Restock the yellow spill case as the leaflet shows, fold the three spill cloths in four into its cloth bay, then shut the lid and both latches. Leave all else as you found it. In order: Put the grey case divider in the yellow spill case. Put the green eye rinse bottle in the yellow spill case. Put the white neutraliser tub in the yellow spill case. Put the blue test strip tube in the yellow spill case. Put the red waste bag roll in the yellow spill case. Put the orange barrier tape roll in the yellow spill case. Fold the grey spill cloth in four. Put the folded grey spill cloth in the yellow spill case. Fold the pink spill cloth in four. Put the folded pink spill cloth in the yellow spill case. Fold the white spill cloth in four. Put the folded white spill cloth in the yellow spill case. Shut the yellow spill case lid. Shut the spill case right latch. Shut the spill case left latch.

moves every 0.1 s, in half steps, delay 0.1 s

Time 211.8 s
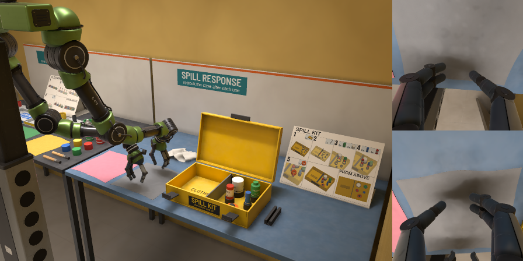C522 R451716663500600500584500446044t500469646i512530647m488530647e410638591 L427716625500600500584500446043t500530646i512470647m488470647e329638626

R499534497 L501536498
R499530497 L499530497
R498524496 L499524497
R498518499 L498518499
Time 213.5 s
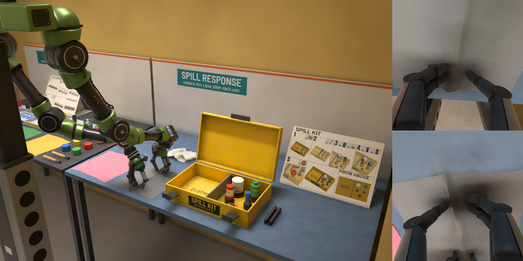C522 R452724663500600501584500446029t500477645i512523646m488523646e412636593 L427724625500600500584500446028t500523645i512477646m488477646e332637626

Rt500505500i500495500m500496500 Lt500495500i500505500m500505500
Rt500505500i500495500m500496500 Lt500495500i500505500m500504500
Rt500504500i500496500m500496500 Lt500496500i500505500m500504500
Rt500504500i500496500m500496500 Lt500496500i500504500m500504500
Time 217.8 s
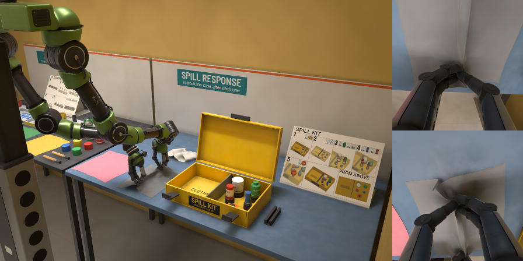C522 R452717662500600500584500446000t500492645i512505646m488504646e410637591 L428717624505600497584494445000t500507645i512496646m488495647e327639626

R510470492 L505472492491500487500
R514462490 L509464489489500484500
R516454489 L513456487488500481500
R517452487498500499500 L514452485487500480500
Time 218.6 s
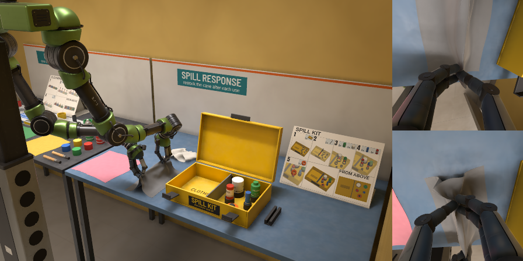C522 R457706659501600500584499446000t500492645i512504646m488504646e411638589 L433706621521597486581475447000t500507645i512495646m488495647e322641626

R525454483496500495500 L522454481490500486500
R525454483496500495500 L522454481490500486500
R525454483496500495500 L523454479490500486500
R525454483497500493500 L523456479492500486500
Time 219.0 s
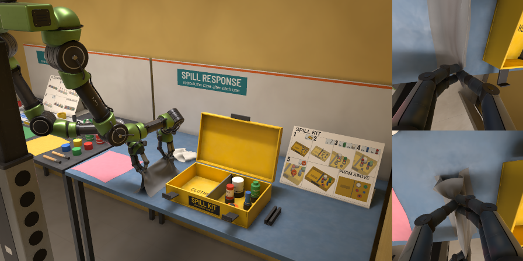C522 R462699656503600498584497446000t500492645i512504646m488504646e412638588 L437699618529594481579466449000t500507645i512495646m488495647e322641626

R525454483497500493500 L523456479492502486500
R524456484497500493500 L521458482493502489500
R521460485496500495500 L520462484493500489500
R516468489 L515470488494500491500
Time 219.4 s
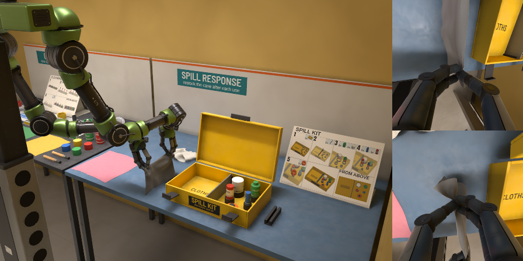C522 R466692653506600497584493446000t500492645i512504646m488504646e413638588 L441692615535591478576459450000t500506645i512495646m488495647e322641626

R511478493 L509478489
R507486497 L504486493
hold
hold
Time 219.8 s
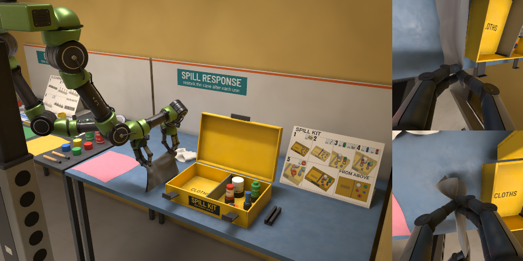C522 R468689652507600495584492446000t500492645i512504646m488504646e414637588 L443689614538589476575455451000t500506645i512495646m488495647e323641626

hold
hold
hold
hold
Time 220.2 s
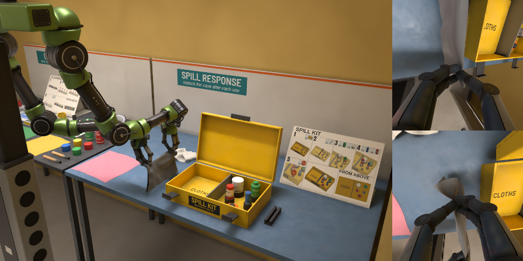C522 R468689652507600495584492446000t500492645i512504646m488504646e414637588 L443689614538589476575455451000t500506645i512495646m488495647e323641626

hold
hold
hold
hold
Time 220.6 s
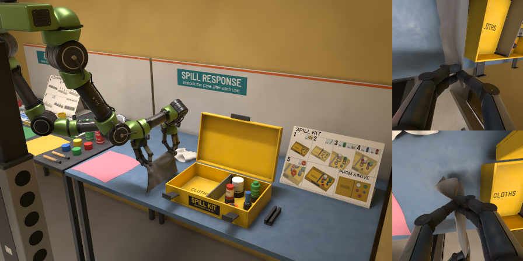C522 R468689652507600495584492446000t500492645i512504646m488504646e414637588 L443689614538589476575455451000t500506645i512495646m488495647e323641626

hold
hold
hold
hold
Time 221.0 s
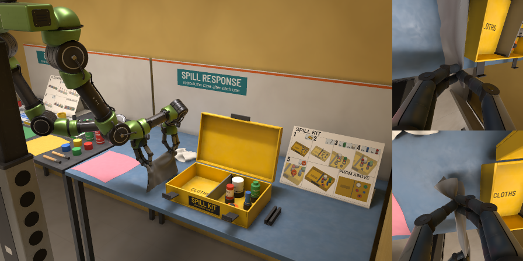C522 R468689652507600495584492446000t500492645i512504646m488504646e414637588 L443689614538589476575455451000t500506645i512495646m488495647e323641626

R496498502
R492498505501502498500 L489500503
R484498511501504498500 L481500507502500501500
R469500519502508501500 L468500517502500504500
R455500531502512501500 L453500525505500508500
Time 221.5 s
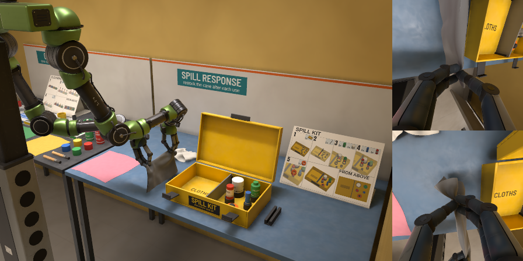C522 R466689653507600495583492444000t500492645i512504646m488504646e413638588 L441689615537590476575456451000t500506645i512495647m488495647e321641626

R439500540503516502500 L440500535507500511500
R428500547503520502500 L428500542509500513500
R421500550505522503500 L422500548509500513500
R420500551505522503500 L417502549509500513500
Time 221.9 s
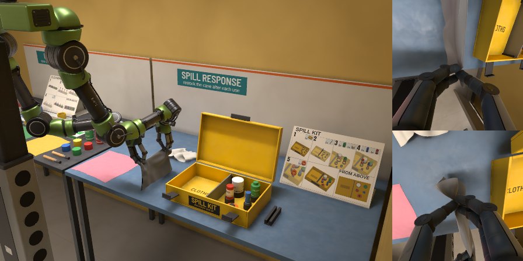C522 R457689659505600496577493437000t500492645i512504646m488504646e408639588 L432689621532592479577462450000t500506645i512495647m488495647e315643627

R418500552505522503500 L417502549509500515500
R418500552504522505500 L417502549509500515500
R419500553504522505500 L419502550509500515500
R420500551506522506500 L420502549509500515500
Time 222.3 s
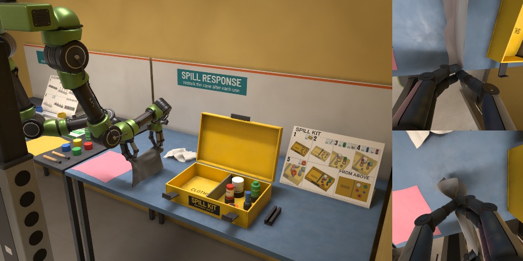C522 R445689667503600497570496428000t500492645i512504646m488504646e403640588 L420689629526595484580469448000t500506645i512495647m488495647e307645626

R428504547507520504500 L427504544508500514500
R440506538507518504500 L438508534507502511500
R461512525505516503500 L458514521506502509500
R484520511504514505500 L481522507
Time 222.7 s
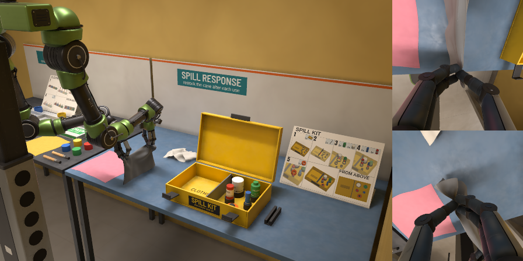C522 R435690673500600500562500422000t500492645i512505646m488504646e400641587 L410690635520597487581476447000t500506645i512495647m488495647e302645626

R505528496504510505500 L502528494501500503500
R522532488506508506500 L518534483
R531534481 L528536478498500499500
R534536479504504505500 L530538474498500496500
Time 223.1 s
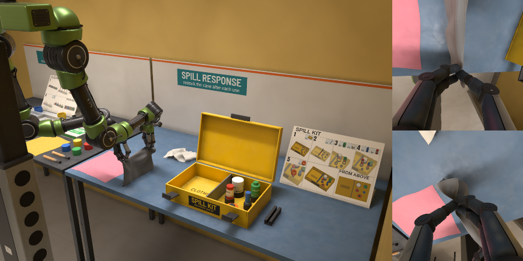C522 R437695672497600502559503419000t500492645i512505646m488504646e400642586 L412695634519597487582477447000t500506645i512495647m488495647e304645626

R535536477 L530538474
R535536477502502504500 L530538474496500495500
R535536477503502502500 L530536474496500495500
R534536479503502502500 L530538474497500493500
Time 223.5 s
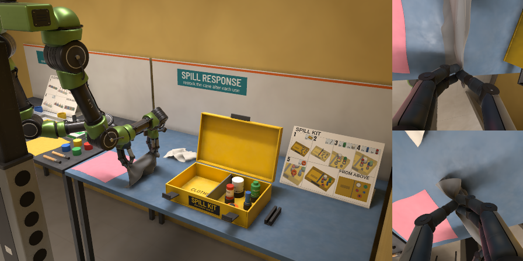C522 R442700669495600503558505418000t500492645i512505646m488504646e402642585 L417700631521597486581474448000t500506645i512495647m488495647e307645627

R534538479503502502500 L530538474497500493500
R534536479 L529538476497500493500
R535536477503500502500 L529540476496500495500
R533536478 L530540474496502495500
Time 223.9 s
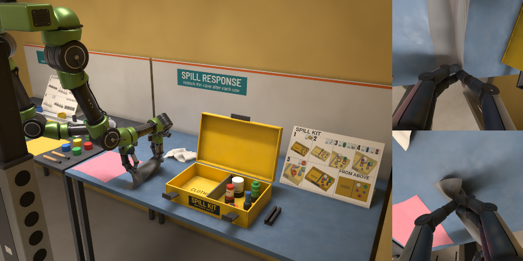C522 R448706665493600504557507418000t500493645i512505646m488504646e404641585 L423706627525596484580471448000t500506645i512495647m488495647e311644627

R534538479503500502500 L530538474496502495500
R534538479 L530538474497500493500
R534536479503500502500 L529536476497500493500
R534532479 L528536475496500495500
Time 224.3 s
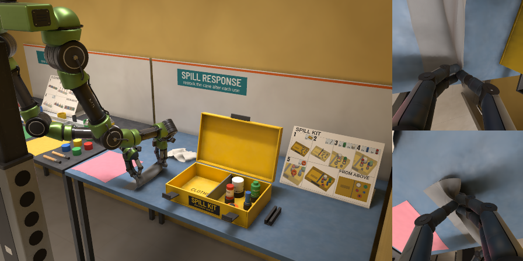C522 R453712662492600505557509419000t500493645i512505646m488504646e407640585 L428712624527595483579468449000t500506645i512495647m488495647e317642627

R534528479 L528530475496500495500
R534524479502502501500 L528526475
R534522479502502501500 L529522476498500496500
R532520480 L529520476
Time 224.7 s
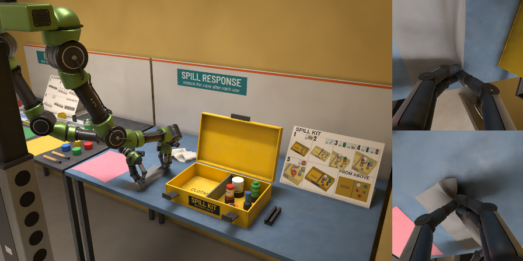C522 R458717658490599506557510418000t500493645i512505646m488504646e411639586 L433716620529594481579465449000t500506645i512495647m488495647e323641627

R532518480503500502500 L529518476498502496500
R532516480 L528518475
R531514481503500502500 L527516477
R527514484 L523514479499500497500
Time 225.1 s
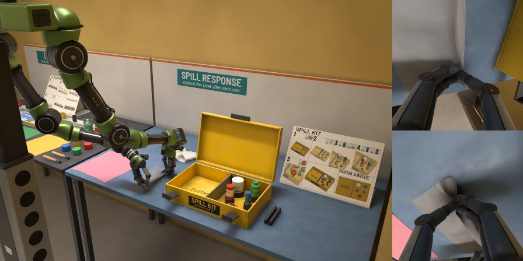C522 R463720655489599507557512419000t500493645i512505646m488504646e415637586 L439719617531593480578463449000t500506645i512495647m488495647e329638627

R522510488 L516510482
R515506491 L510506488
R508502495500500500500
R503500499 L499502494
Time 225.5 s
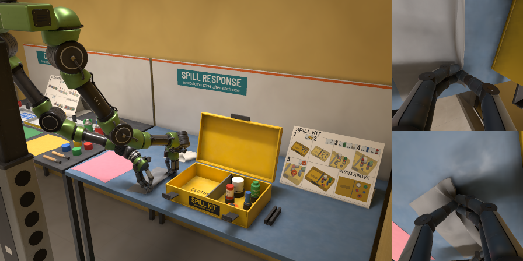C522 R466721653488599508557513419000t500493645i512505646m488504646e417636587 L441721615531593480578463450000t500506645i512495647m488495647e333636627

hold
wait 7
Rt500514492i500490494m500490494 Lt500485492i500511494m500512494
Rt500498498i500505499m500505499 Lt500502497i500495498m500496498
Rt500482501i500520501m500520501 Lt500518500i500481500m500481500
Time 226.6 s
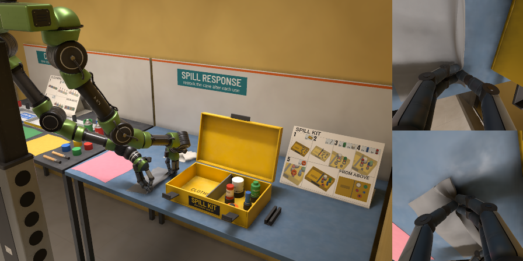C522 R466721653488599507557513419000t500493644i512505646m488505646e418636587 L442721615532593480578463450000t500506645i512495647m488494647e333636627

Rt500478501i500523501m500523500 Lt500523501i500478500m500478500
Rt500480502i500520501m500521501 Lt500522502i500480501m500479501
Rt500491500i500510500 Lt500511501i500490500m500489500
Rt500497500i500503500m500504500 Lt500503500m500496500
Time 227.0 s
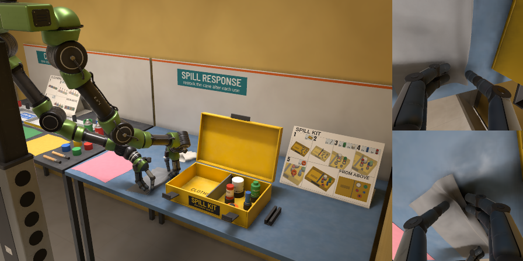C522 R467721653488599508557513419037t500472645i512526646m488527646e418636587 L441721615531593480578463449037t500528645i512474647m488474647e333636627

hold
Rm500499500
Rm500499500
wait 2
R498492499 L496494500
R498486499 L494486501
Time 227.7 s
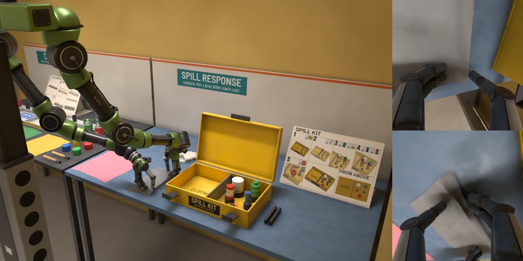C522 R467721653488599508557513419040t500471645i512528646m488528646e418636587 L441721615531593480578463449040t500529645i512472646m488472647e333636627

R498474499 L491476504
R497464498 L487464506
R496454500500502500500 L482456510
R494448498 L474450515
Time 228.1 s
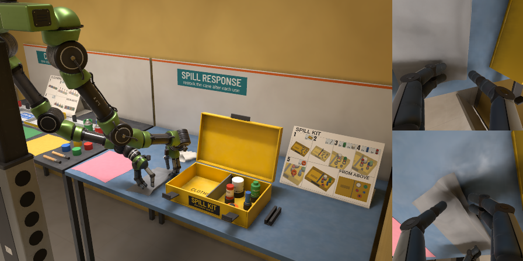C522 R467717653488599508557513419040t500471645i512528646m488528646e416637586 L440717616531593480578463449040t500529645i512472646m488472647e329638627

R492448497498508499500 L463450521501500503500
R489452495497512498500 L446454530503500507500
R484460495496518495500 L428462540505500508500
R480466494494524494500 L413468552507500511500
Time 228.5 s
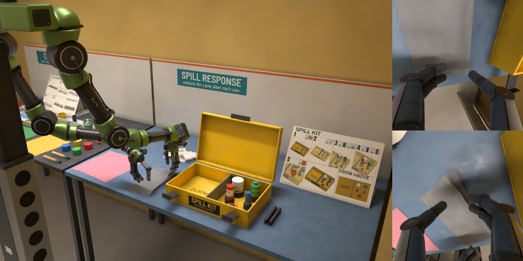C522 R466710653490599507552511416040t500471645i512528646m488528646e412639583 L433710620529594481578465449040t500529645i512472646m488472647e320641627

R477470495493528493500 L403472557509500513500
R475472494493530493500 L396474560509500513500
R475474494493530493500 L393474560509500513500
R476474492494530491500 L392476562508500514500
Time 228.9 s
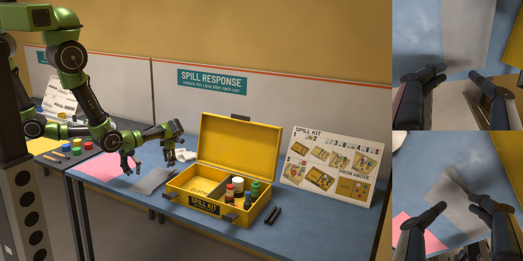C522 R463705652494600504539506408040t500471645i512528646m488528646e405642579 L418705629524596485580472448040t500529645i512472646m488472647e307645626

R476476492494530491500 L395476561509500515500
R475478491493532493500 L398478561509500515500
R474482488494534494500 L401482560510500514500
R471486486496536495500 L404486558509500513500
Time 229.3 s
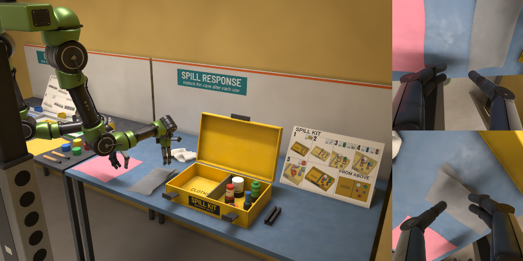C522 R459702651499600501523502403040t500471645i512528646m488528646e399644576 L402702638517598489582480447040t500529645i512472646m488472647e297646625

R468490482498540496500 L410492557507500511500
R467494481498542499500 L416496554507500511500
R465496480500542500500 L419498553507500511500
R463498479500544500500 L419500553507500511500
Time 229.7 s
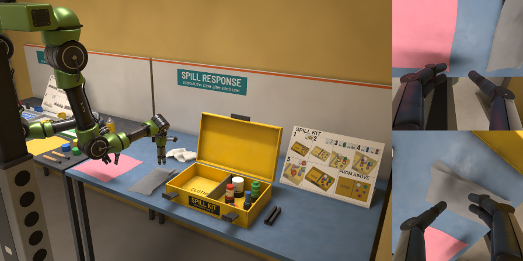C522 R455701648500600500502500400040t500471645i512528646m488528646e392645571 L389701647511599493583487446040t500529645i512472646m488472647e290646622

R463498479500544500500 L421498554507500511500
R463498479500544500500 L420500551505500510500
R464498478500544500500 L422498552506500509500
R464500478501542498500 L422500552506500509500
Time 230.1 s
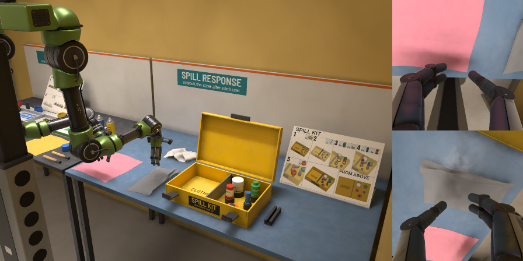C522 R449701645499600500478500402040t500471645i512528646m488528646e386646565 L376701656506600496584493446040t500529645i512472646m488472647e287646619

R468500480501540498500 L427500548508500510500
R471498482501536498500 L435500544506500509500
R478498486500528500500 L449498532505500508500
R483498489500520500500 L465498523503500507500
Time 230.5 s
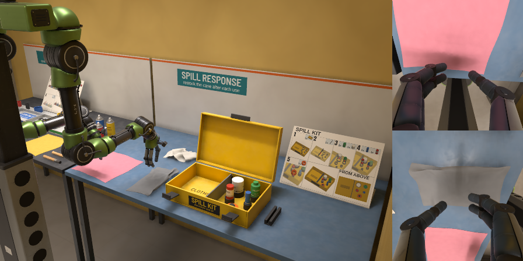C522 R445701642500600500459500409040t500471645i512528646m488528646e382646560 L366701663502600499584498446040t500529645i512472646m488472647e285646617

L478500512
R495500497500506500500
hold
hold
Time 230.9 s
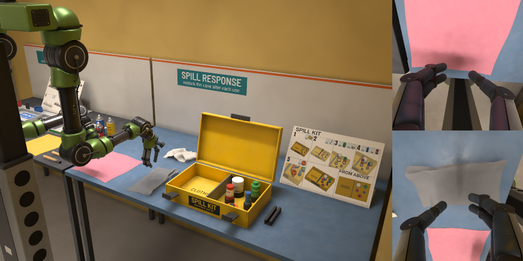C522 R444701641500600500455500411040t500471645i512528646m488528646e381646559 L363701665500600500584500445040t500529645i512472646m488472647e285646617

L498498499
hold
Rt500496500i500504500m500504500
R499508497
R500520496
R502538494
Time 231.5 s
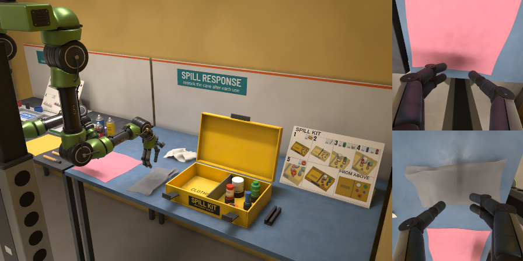C522 R444702641500600500455500411047t500468645i512531646m488531646e381646559 L363701665500600500584500445040t500529645i512472646m488472647e285646617

R503552492
R503562492
R504564493500502500500
R504564493
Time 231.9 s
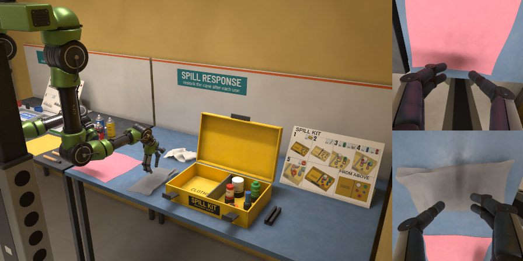C522 R444711640500600500454500411048t500467645i512532646m488532646e381646559 L363701665500600500584500446040t500529645i512472646m488472647e285646617

R504562493
R502554494
R502544494
R500534496
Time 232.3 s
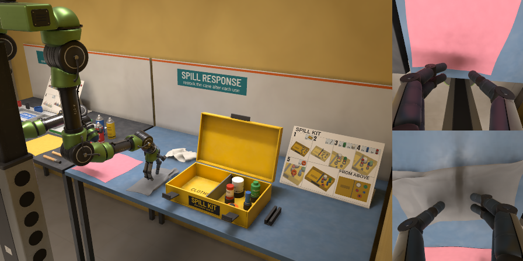C522 R445720640500600500454500411048t500467645i512532646m488532646e382646560 L363701665500600500584500446040t500529645i512472646m488472647e285646617

R499526497
R498520499
R498514499
hold
